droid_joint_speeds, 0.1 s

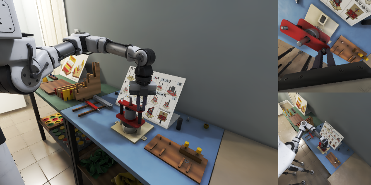R joints -21 102 89 123 -101 -84 -133, 546 -264 166, 0 0 -100, 54 -84 -1, 14. Torso joints 644. Base. Camera 66 -458 456, 85 37 -38, 42 -91 6

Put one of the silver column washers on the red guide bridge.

[0.00, 0.00, 0.00, 0.00, 0.00, 0.00, 0.00, 0.74, 0.000, 0.000, 0.000, 0.00]
